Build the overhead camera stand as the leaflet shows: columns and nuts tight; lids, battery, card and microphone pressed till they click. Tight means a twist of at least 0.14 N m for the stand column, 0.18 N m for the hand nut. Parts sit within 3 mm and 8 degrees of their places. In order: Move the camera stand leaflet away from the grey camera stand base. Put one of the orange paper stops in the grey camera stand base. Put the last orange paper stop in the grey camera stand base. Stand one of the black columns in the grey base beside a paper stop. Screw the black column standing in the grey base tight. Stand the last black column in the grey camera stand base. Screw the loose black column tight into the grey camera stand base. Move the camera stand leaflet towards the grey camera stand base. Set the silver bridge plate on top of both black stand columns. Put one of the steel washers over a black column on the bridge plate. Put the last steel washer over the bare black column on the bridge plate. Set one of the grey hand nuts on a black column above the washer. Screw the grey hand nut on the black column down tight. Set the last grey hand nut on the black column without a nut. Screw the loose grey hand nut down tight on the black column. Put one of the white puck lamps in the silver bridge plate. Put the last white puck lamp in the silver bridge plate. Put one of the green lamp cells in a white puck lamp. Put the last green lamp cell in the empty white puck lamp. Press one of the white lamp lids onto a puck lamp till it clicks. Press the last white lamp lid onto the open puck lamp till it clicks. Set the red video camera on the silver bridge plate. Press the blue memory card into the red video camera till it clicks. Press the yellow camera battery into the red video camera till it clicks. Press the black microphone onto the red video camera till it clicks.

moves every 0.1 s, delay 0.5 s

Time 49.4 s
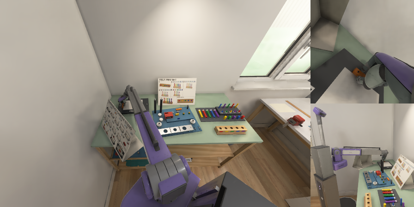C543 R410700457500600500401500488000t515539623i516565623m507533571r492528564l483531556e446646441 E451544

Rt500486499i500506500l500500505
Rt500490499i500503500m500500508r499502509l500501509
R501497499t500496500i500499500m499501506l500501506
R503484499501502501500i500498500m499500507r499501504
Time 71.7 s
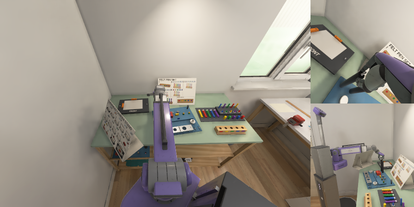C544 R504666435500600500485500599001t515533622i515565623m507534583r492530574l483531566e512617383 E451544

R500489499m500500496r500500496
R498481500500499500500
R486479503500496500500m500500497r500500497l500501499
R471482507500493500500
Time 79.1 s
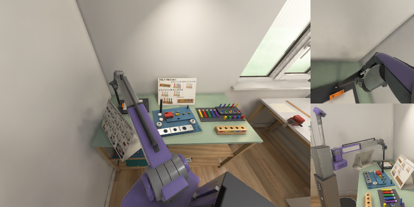C543 R401652463500600500425500566000t519534622i517565623m507533570r493528565l483530560e436604425 E451544

R502499498
R502501496
R502502495
R502502495
R503502495
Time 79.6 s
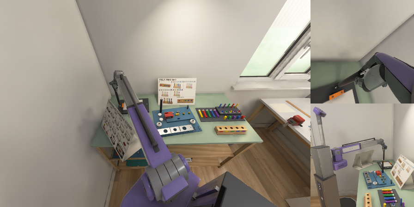C543 R401652463500600500425500566000t519534622i517565623m507533570r493528565l483530560e436604425 E451544

R503502495
R502502495
R502503495
R502503496
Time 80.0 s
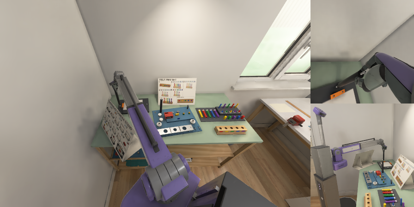C543 R402653462500600500425500566000t519534622i517565623m507533570r493528565l483530560e436605424 E451544

R502502498
R501502499
R501502499
R500502498
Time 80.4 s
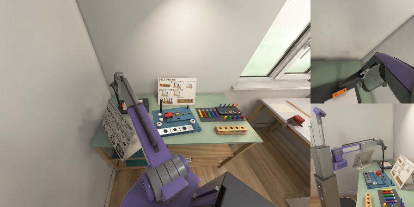C543 R402655460500600500425500566000t519534622i517565623m507533570r493528565l483530560e437606422 E451544

R500502497
R500502496
R501502495
hold
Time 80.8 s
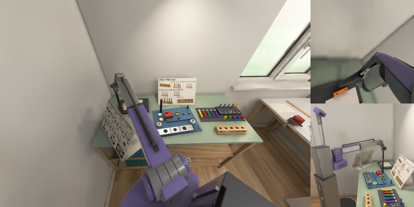C543 R403657460500600500425500566000t519534622i517565623m507533570r493528565l483530560e437608422 E451544

R501499498
hold
hold
R501499499t497504499i499495499m500504516r498503513l500502511
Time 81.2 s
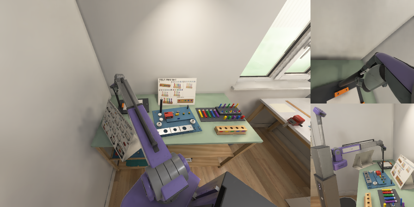C543 R402658459500600500425500566000t519534622i517565623m507533570r493528565l483530560e437609421 E451544

Rt498512496i500487497m500502513r499502510l500502508
Rt499520492i502479494m500501505r499501502l501501502
Rt501522490i503476493m500499496r500499496l502500496
Rr500499496
Rm500499496r500499496l501500496
Rm500499496r500499496l501500496
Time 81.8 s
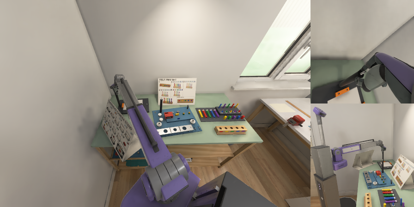C543 R402658458500600500425500566001t518534622i517566623m507533574r492529568l482530563e437610420 E451544

Rt500511496i502488498m500500499r500500499l501500499
Rt500500501i500499500m500501502r500501502l500500502
Rt500499500i500501500
Rm500500502l500500502
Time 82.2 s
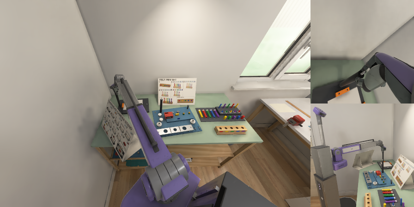C543 R402658458500600500425500566001t517534622i515566623m507534578r492529571l483531564e437610420 E451544

Rt500500499
Rt500499500i500501500
Rt500495500i500505500l500500501
Rt499490500i500508500m500501503r499501503l500500504
Rt498492500m500501505
Ri500502500m499501505r500501503l500500504
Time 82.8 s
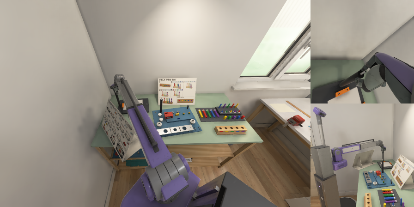C543 R402658458500600500425500566004t518532622i515568623m507534578r492530571l482531563e437610420 E451544

Ri500499500m499501504r500501503l500501502
Ri500498500m500501503l500501502
R500499499t499500500i500498500r500500502l500501502
R499499500m500501502l500501502
R498499500l500501502
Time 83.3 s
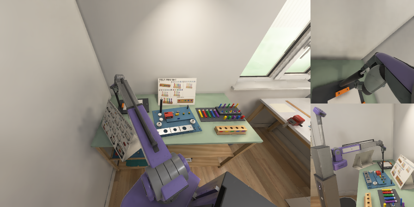C543 R402658458500600500425500566016t517524622i515575623m507535581r491530574l482531566e437610420 E451544

hold
hold
hold
Rt500504500i500493500
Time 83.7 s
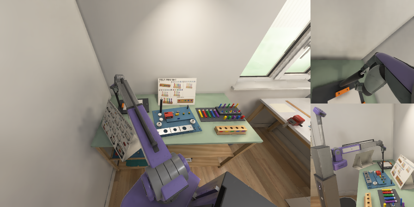C543 R402658458500600500425500566017t515523622i515573623m507536586r492531577l482532569e437610420 E451544

Rt500506499i500491499
Rt500505500
Rt500505500i500496500
Ri500503500
Rt500505500
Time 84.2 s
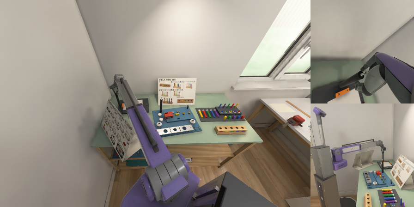C543 R402658458500600500425500566016t515523622i515572623m506536587r492531578l482532570e436610420 E451544

Rt500503499i500498500
Rt501508497i501491498m500499497r500499497l501500498
Rt501512495i502486497m500498496r500499496l502499496
Rt501513495m500498496r500499496
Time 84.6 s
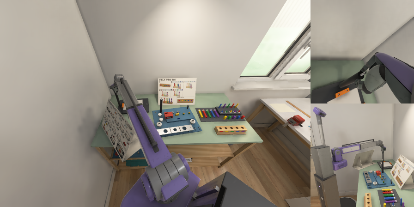C543 R402658458500600500425500566007t515529622i515565623m506536587r492531578l482532570e436610420 E451544

Rm500498496r500499496l502499496
Rt501512496m500498496r500499496l501499496
Rm500499496r500499496l501499496
Rm500499496r500499496l501500496
Rm500499496r500499496l501500497
Rm500499496r500499496l500500497
Rm501499496r500499496
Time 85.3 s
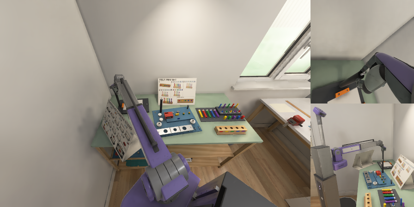C543 R402659458500600500425500566003t515531621i516564622m506534582r492530573l483531565e436610420 E451544

Rm501499496r500500496l500500498
hold
Rm500500497
hold
Rm500501498r500501498
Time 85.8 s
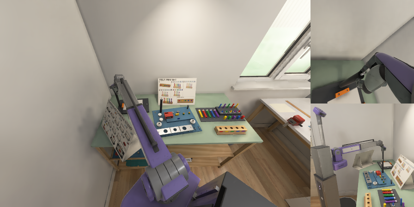C543 R402659458500600500425500566002t515531622i516564622m506532576r492528568l484530559e436610420 E451544

hold
Rt501513496i502487497m500500501r500500501l500500501
Rt500501499i500499499m500500503r500500503l500500502
Rt500495500i500505500m500500505r500500504l500500503
Rt496496500i504504500m500501505r500500504l500500504
Rt490499500i509501500r500500504
Rt487504500i513496500m500501503l500501503
Rt488507500i511494500r499501503
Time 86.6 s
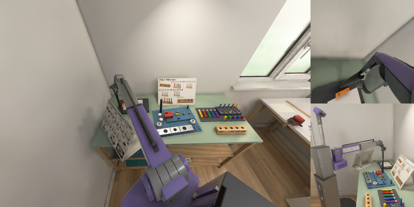C543 R402659458500600500425500566002t515531622i516564622m507532571r493529565l483530557e436610420 E451544

Rt495508500i505492500m499501502l500500502
Rt504511499i497489498m499500502r500501502
Rt510514497i493486496m500500502l500500501
Rt513510498r500500501
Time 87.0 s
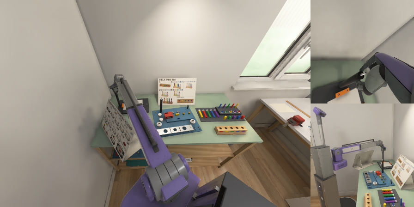C543 R401658458500600500425500566008t511527622i520568622m507533576r493529570l483530561e436610420 E451544

Ri495490497m500500502
Ri494490497r500500501l500500501
Rt512510497
Rt512511496i493488496
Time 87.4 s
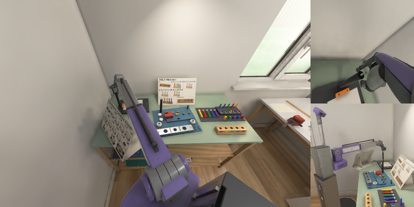C543 R402658458500600500425500566000t501536622i529559622m507534579r492530573l483531563e436610420 E451544

Rt512512495
Rt512513494i495487495
Rt511514494i496486496
Rt510515494r500500501
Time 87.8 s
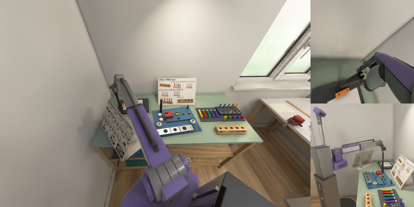C543 R402658458500600500425500566000t505536622i527560622m507534579r492530574l483531564e436610420 E451544

Rt504500499i497500500
Rt502497499i499503500
Rt501496499i499505500
Rt499497500i501503500m500500501
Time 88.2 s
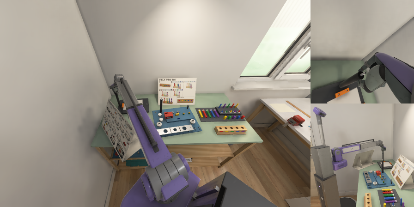C543 R402658458500600500425500566001t510533622i520563623m507534581r492530574l483531565e436610420 E451544

Rt493499500i507501500
Rt487503500i512497500
Rt485507500i513494500
Rt491508500i508493500
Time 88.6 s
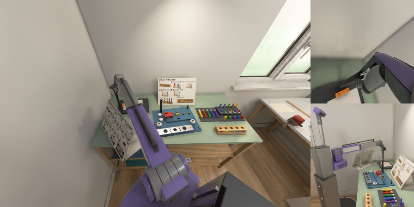C543 R402658458500600500425500566005t516530622i515565623m507534581r492530575l483531565e436610420 E451544

Rt500510499i501491498
Rt508513498i494487497
Rt511514497i493486496
Rt511509498i494490497
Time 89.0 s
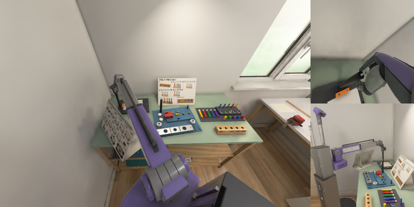C543 R402658458500600500425500566008t509528622i522567623m507534582r492530575l483531565e436610420 E451544

R502499499t512509498
Rt512510497i495490497
Rt512511496i495489496
Rt512511495i494488496
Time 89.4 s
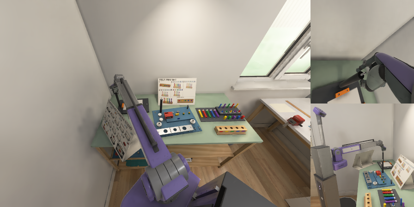C543 R401658458500600500425500566000t503536622i529559622m507535582r492530575l483531565e436610420 E451544

Rt512512495i494487496
Rt512513495i495486496
Rt510514494i497485496
Rt508515494
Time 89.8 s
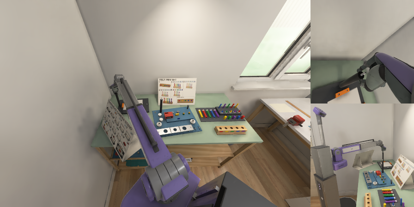C543 R402658458500600500425500566000t505535622i526560622m507535582r492530575l483531565e436610420 E451544

Rt502498499i498501500
Rt502496499i499505500
Rt501496500i499505500
Rt496497500i504503500
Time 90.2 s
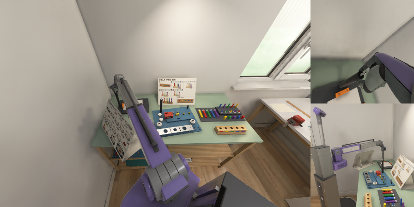C543 R402658458500600500425500566002t512532622i519564623m507534582r492530575l483531565e437610420 E451544

Rt489501500i510499499
Rt485505500i514495499
Rt487507500i511493500
Rt496509500i504492500
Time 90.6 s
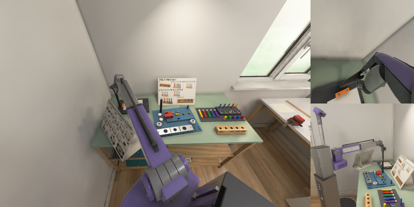C543 R402658458500600500425500566006t516530621i515566623m507534582r492530575l483531565e437610420 E451544

Rt505512499i496488498
Rt511514497i493485496
Rt512510498i494489497
hold
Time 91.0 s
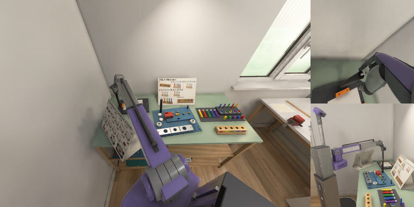C543 R402658458500600500425500566006t506529622i525566622m507534582r492530575l483531565e436610420 E451544

Rt512510497i495490497
Rt512511496i494490496
Rt513511495i494489496
Ri494488496
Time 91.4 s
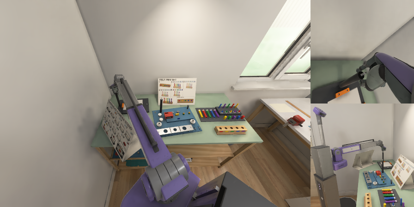C543 R401659458500600500425500566000t503536622i528558622m507535582r492530575l483531565e436610420 E451544

Rt511513494i494486495
Rt510514494i495485496
Rt509515494
Rt502500499i499500500
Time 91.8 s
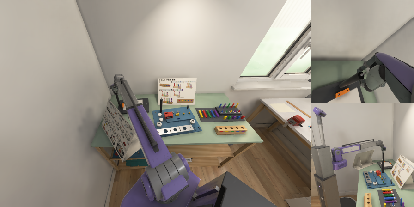C543 R402658458500600500425500566000t506535622i526560622m507534582r492530575l483531565e437610420 E451544

Rt501497499i500503500
Rt500496499i499505500
Rt498497500i502503500
Rt491499500i508501499
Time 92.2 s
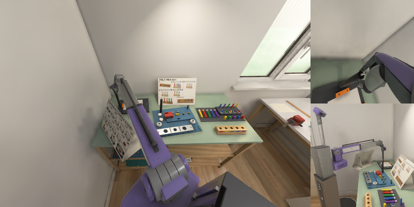C543 R402659458500600500425500566003t514532622i516564622m507534582r492530575l483531565e437610420 E451544

Rt486504500i513497499
Rt486507500i513494500
Rt493508500i507492500
Rt502510499i499490498
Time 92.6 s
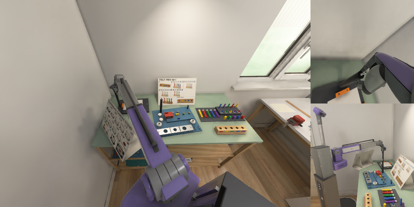C543 R402658458500600500425500566007t517529621i515567623m507534582r492530575l483531565e437610420 E451544

Rt509513498i493486497
Rt510514497i492486496
Rt511509498i494489497
Ri495490497
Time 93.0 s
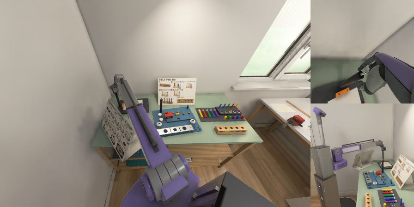C543 R402658458500600500425500566004t503531621i528565623m507534582r492530575l483531565e436610420 E451544

Rt512510497i495490497
Rt513511496i495489496
Rt513512495i495489496
Rt512513495i495487496
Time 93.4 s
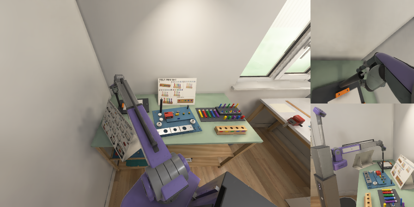C543 R402658458500600500425500566000t503536622i527559622m507535582r492530575l483531565e436610420 E451544

Rt511514494i495485495
Ri497485496
hold
Rt501498499i498502500
